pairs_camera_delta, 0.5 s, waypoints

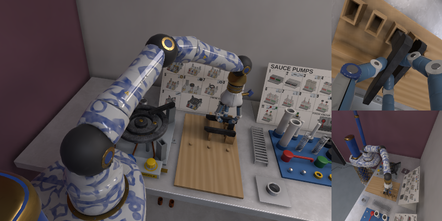R 261 33 929, -5 78 63, -17 61 -77, 21, tips 0 -7 147, 20 14 146, -20 15 147. Base. Camera 701, 6 -78 -62

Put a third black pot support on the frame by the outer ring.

position x=-42 y=-50 z=-52 rotation rx=+0.6 ry=-13.4 rz=-10.7 grip=-15 thumb thumb_x=+0 thumb_y=+21 thumb_z=-13 index index_x=-4 index_y=-17 index_z=-6 middle middle_x=+2 middle_y=-17 middle_z=-5 | base forward=+0 left=+0 turn_left=+0.0
